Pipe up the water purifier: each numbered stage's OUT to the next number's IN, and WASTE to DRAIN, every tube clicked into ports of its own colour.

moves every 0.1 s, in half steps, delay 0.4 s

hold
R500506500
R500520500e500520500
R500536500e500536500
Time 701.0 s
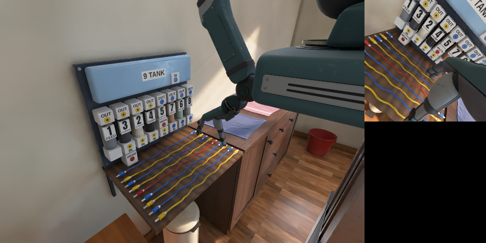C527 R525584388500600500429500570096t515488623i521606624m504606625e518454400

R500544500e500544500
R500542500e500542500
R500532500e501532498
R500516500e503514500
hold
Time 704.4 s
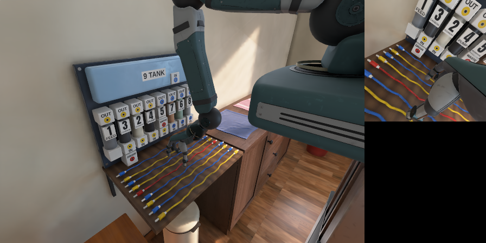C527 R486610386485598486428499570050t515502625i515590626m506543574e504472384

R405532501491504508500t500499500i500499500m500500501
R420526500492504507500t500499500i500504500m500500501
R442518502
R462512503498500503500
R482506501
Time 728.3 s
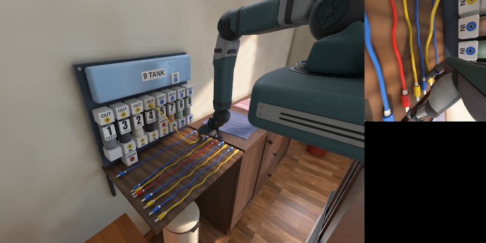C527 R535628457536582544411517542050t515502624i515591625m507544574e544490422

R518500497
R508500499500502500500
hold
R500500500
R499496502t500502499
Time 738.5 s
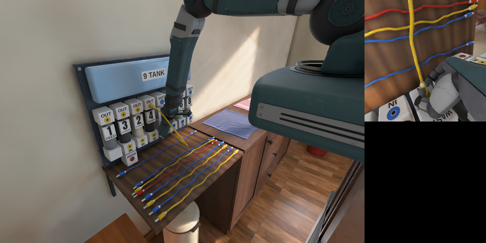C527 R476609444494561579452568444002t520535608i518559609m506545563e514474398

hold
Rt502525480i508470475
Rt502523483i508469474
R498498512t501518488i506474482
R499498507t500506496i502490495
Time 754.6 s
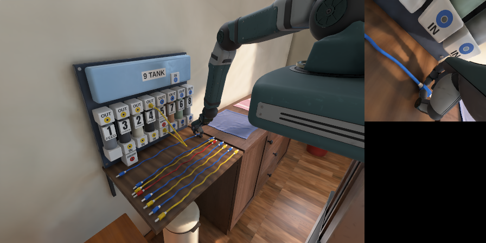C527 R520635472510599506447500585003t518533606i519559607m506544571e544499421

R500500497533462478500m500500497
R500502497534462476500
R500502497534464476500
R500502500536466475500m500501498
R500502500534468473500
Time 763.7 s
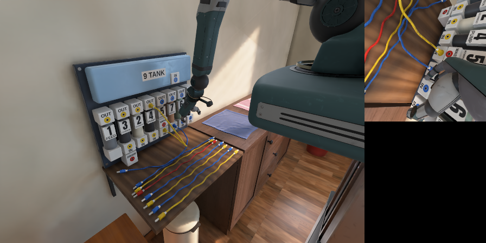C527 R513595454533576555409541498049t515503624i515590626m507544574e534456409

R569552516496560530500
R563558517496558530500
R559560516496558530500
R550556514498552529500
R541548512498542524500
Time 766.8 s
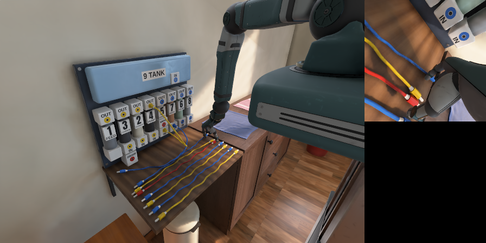C527 R537628457526596498439518577049t515503624i515590626m507544574e549485423

R500468510507496501500t501512484i501489483
R499472520516490500500t500510484i501491487
R499486530522484497500t500509488i501490496
R499502530524484496500t501510495i501490499
R498510529521486496500t501510498
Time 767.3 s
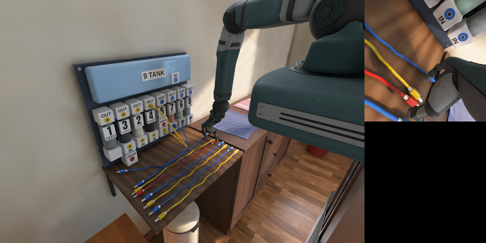C527 R537626458526596500438517577039t516509621i515581616m507544574e549482423

R498514524518490497500t501509500i501495500
R499514517515492497500t499499499i500497499
R500510513512494497500t500507497i502489495m500500498
R498508512508496499500t500499500i500499500m499500500
R499504507506498499500t501501501
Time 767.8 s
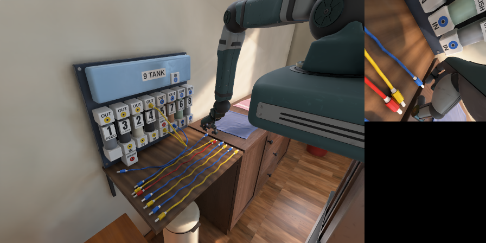C527 R537624466528594521429505571016t517525606i517568607m507544574e549486423

Rt501500500i500500501m500500501
Rt501511496i502489495m500500498
Rt500503499i500497499m501500500
R498502499t500499501i499505502m500500501
R490510503502494497500
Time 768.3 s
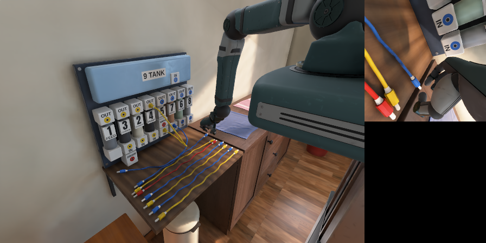C527 R536626469528591530427500568012t517527606i518564607m506543574e550490424

R482518506507490495500t500497502
R482526506507490495500
R486530504505492497500
R490528503504494498500
R494522501501496498500
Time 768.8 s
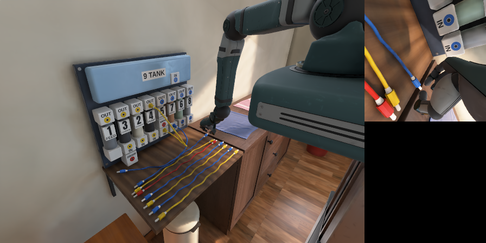C527 R535628469528590532425500566009t518530606i518564607m506543574e549492423

R498512499
hold
hold
Rt500505500i501495500
hold
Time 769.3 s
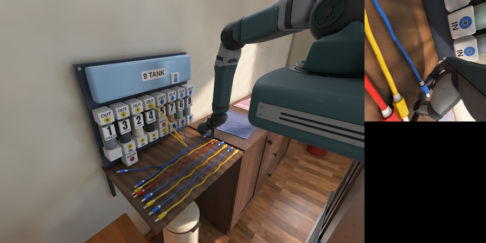C527 R533635470529589536421500561010t518529607i518565607m506543574e548499422

hold
Ri500495500
Rt500498499i500499499
Rt500500498i500498498m500500498
Rt501503497i501496497m500500497
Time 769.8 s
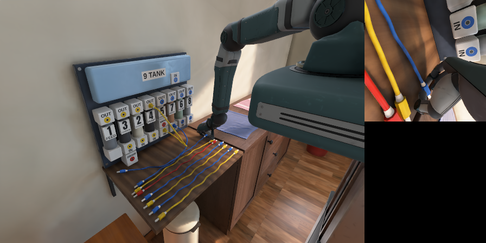C527 R533635470529589537421500561004t518533607i518561608m506543574e548499422

Rm500500497
Rt500505499i500495499m500500497
Ri501495499m500500497
Rm500500497
R500500500507496498500t500506498i501494498m500500497
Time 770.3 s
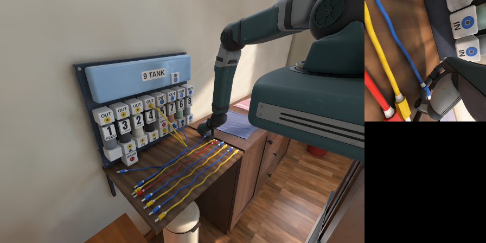C527 R533635470529589537421500561003t518533605i519559607m506544572e548499422

R500500500512490494500m500500497
R500500497522482489500
R500502497528478484500m500500497
R500502497531476484500
R501502498532478482500
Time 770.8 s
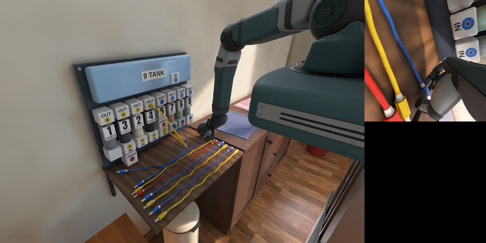C527 R533634471529586541419499559003t518533606i518559608m506544567e547500422

R500502500529480482500i501494497m500501498
R500502500524484486500
R500500500515492491500
hold
hold
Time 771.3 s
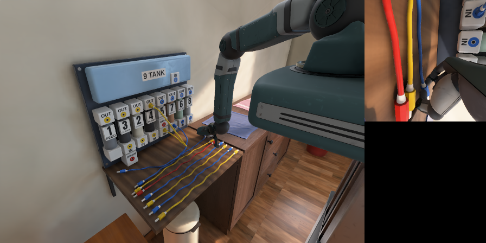C527 R533634471530567568409499541003t518533606i518559608m506544564e547508420

hold
Rt502513493i503487492m500500501
Rt503523486i505479485m500500502
R501490496t504529479i506474478m500500501
R502476494500498497500
R502460494497494490500t504527482i505475481m500501498
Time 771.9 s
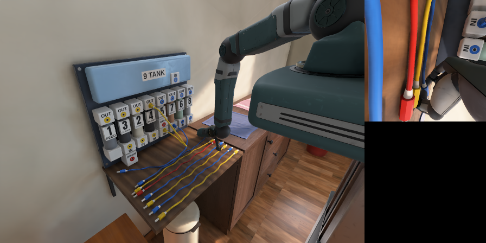C527 R533633471530561573407500538003t518533606i519559608m506545563e547510420

R500450490497490482500t503523485i505478485m500500497
R495452491494482472500t503520488i504481488m500501497
R489458491491474463500t502517490i503484490
R483462492490468458500
R477464490491466460500m500500501
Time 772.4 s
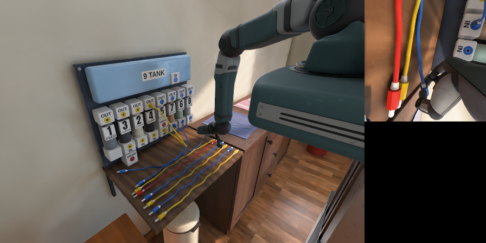C527 R533627470531561573406505535003t518534607i519559608m506545563e546504421

R470464489491464463500t501519488i503482487
R465466490487464464500
R461470492486464466500t501516491i503484490
R460476489485464468500t501519488i503482487
R457482489483462466500
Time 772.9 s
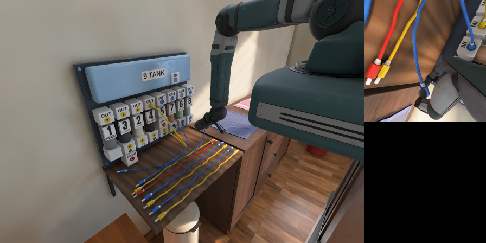C527 R528615467530555578409542505003t519534607i519558608m506546562e541484420

R453486491484462469500t501516491i504485490
R451492494486464473500t501519488i504482487
R457498494487468477500t502522486i505480485
R464500494491474483500t501519489i504482488
R468502495494480488500t500515492i503486491
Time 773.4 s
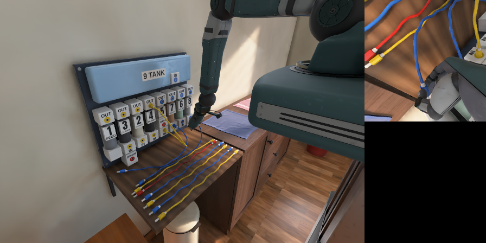C527 R516609465519558579431565469003t519534607i518558608m506546562e535473415

R477504497496486492500
R485504496497490495500
R491502498
R497500498498498499500
hold
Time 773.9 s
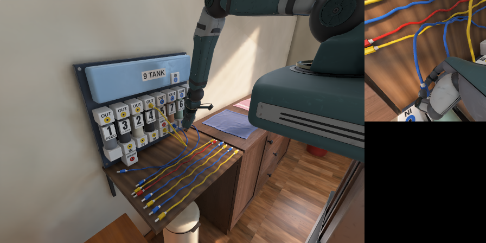C527 R507610463510562578450571451003t518534607i519558608m506546562e530473412

hold
R494498508498494496500
R487496513496488492500
R487496513
R490498510
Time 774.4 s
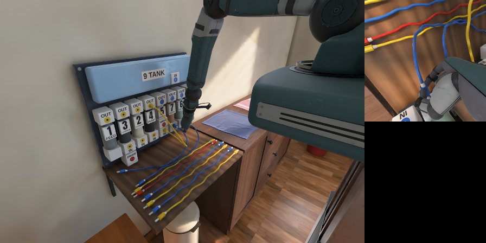C527 R506610463509562578452571449003t518534607i519558608m506546562e530473412

R492500507
R494500508
R495500506
R495500506
R495500503500498500500
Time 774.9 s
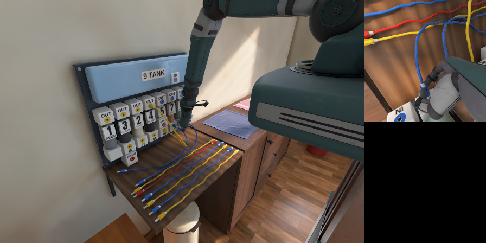C527 R503610466507563577458572445003t518534607i519558608m506546562e529475412

R495500503
hold
hold
Rt501518489i504483488m500499501
Rt501515492i503486491
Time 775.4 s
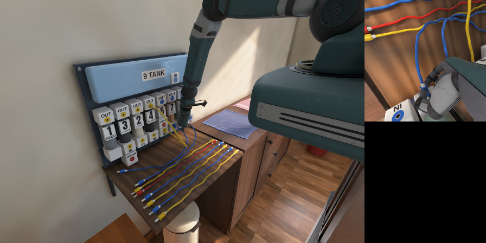C527 R502610467507563577458572445003t518534607i519558608m506546562e529475412

Rt501519488i504482487
R498498506t502522486i505479485
R494496511502500501500t502525483i505477482
R490496513t502527481i506475479
R488494516t503529479i506473477
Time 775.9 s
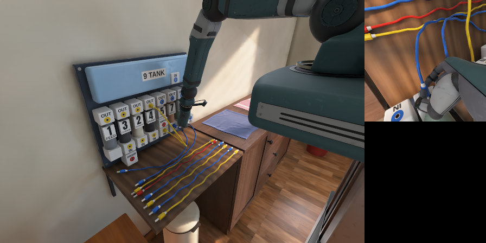C527 R501610467507563577458572445003t518534607i518558608m506545563e529476412

R485494519i506473477
R485494519t503529478
R484492520i506473476
R483490522t502527480
hold
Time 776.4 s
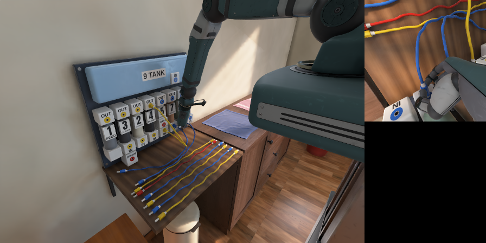C527 R500609469507563577458572445002t519535607i519559608m506545563e529476412

hold
hold
R489490514
Rt501520486i505477484
R494496508t500507496i501491496
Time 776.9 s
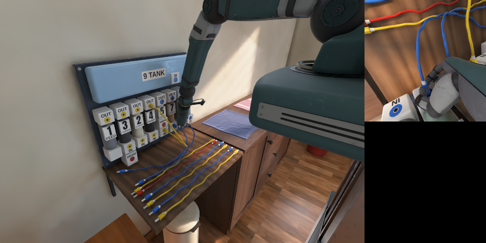C527 R499609470507563577458572444000t521537606i519560609m506545563e529477412

R499498502t500499500i500501500
R500500500t500497500i500503500
Rt500495502i500505500
Rt497483501i498515499m500499505
R500496497t496476508i497525509m500498507
R497478482500498500500t497477514i498525516m500499509
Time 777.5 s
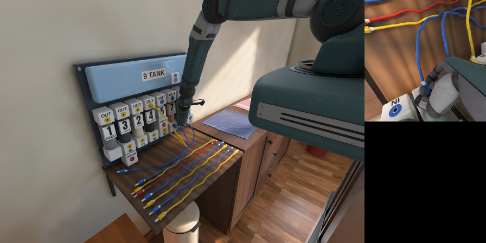C527 R499609470506563578458572445002t521536606i518561609m506545563e529477412

R496458466t498483515i499515514
R517436465502512507500t499490510m500501504
R540420476503530515500
R558420488504546524500
R569432496503556528500m500500501
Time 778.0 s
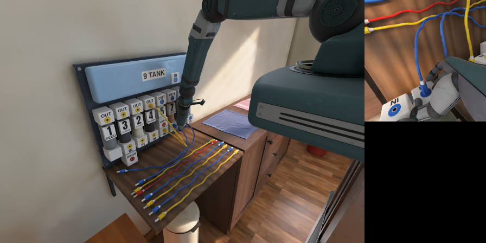C527 R499607468506563578458572445041t517510618i515590622m506543571e528472411

R576442501504560531500t499499500
R580454499502562532500
R582488491501560531500t499500500
R580526480499558533500
R577554474498558532500
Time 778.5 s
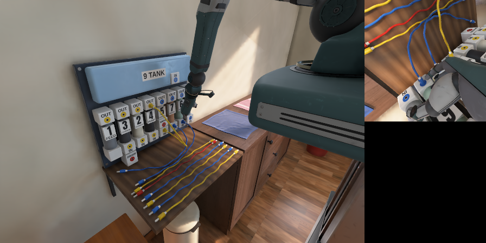C527 R512588463522563575429563468049t517503625i515591625m506544574e537451408

R571564475497558533500
R568572475497556533500
R567576474497556533500
R564578474498556534500
R560576476498554534500
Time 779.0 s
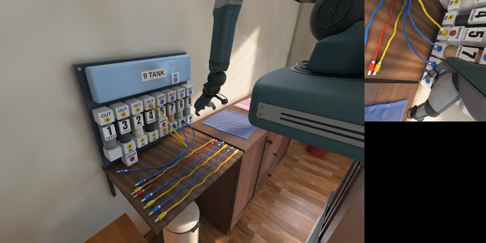C527 R533591458539573557408538514049t516503625i515591625m506544574e546455414

R551568477499548530500
R543558481502540527500
R532542485502530520500
R522528489502520514500
R509514495
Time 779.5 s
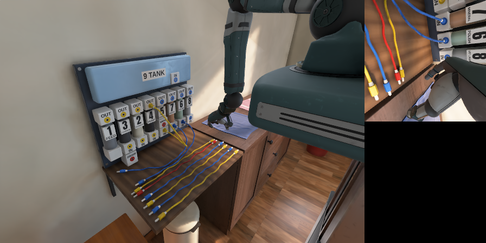C527 R549612450537586535420511559049t516503625i515591625m506544574e554475424

hold
hold
hold
R497506490494498498500
R492516481490496497500
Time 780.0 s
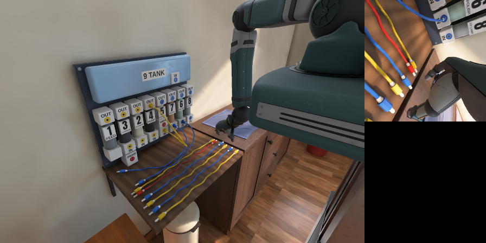C527 R555620447531590529432500574049t516503625i515591625m506544574e558484426

R488524480484496495500
R490530484479496494500
R492530491481498495500
R494524498485498496500
R488512508491498498500
